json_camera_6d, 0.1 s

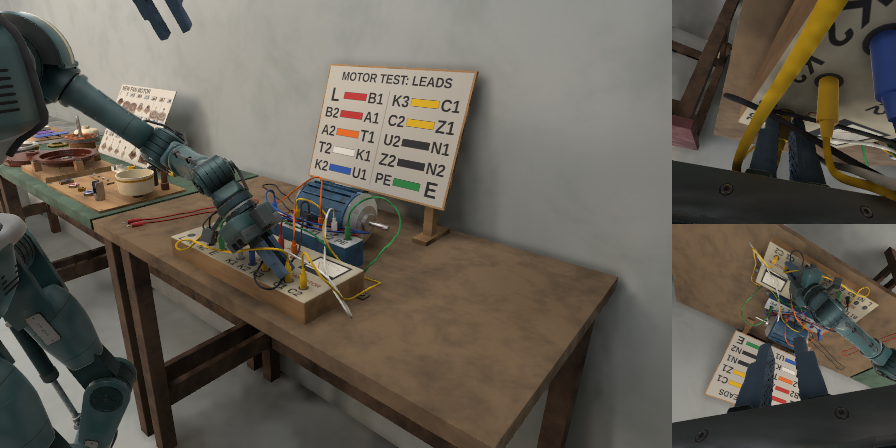R -205 -250 595, 32 67 67, -95 26 19, 20. L -94 80 851, 61 80 -1, 45 -34 83, 11. Base. Camera 456, 0 -93 -37
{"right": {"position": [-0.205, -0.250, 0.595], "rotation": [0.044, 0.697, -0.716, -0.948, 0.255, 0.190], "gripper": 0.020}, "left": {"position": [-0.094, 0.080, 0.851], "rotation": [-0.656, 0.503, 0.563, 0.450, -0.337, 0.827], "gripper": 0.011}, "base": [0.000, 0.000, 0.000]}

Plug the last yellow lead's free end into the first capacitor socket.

{"right": {"position": [-0.203, -0.249, 0.594], "rotation": [0.043, 0.697, -0.716, -0.949, 0.253, 0.190], "gripper": 0.020}, "left": {"position": [-0.094, 0.083, 0.854], "rotation": [-0.670, 0.486, 0.561, 0.449, -0.337, 0.828], "gripper": 0.000}, "base": [0.000, 0.000, 0.000]}
